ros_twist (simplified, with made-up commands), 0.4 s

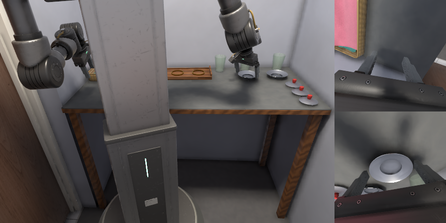R 290 -657 34, 13 -31 -94, 92 39 0, 110. L 397 149 132, 32 -13 -94, -88 34 -34, 61. Base. Camera -698 55 511, 83 -21 -52, -28 -96 -5

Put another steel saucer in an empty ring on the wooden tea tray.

right_twist: {linear: {x: 0.007, y: -0.017, z: -0.016}, angular: {x: 0.00, y: 0.00, z: 0.00}}
right_gripper: {position: 0.110}
left_twist: {linear: {x: 0.000, y: 0.000, z: 0.000}, angular: {x: 0.00, y: 0.00, z: 0.00}}
left_gripper: {position: 0.061}
cmd_vel: {linear: {x: 0.000, y: 0.000}, angular: {z: 0.000}}
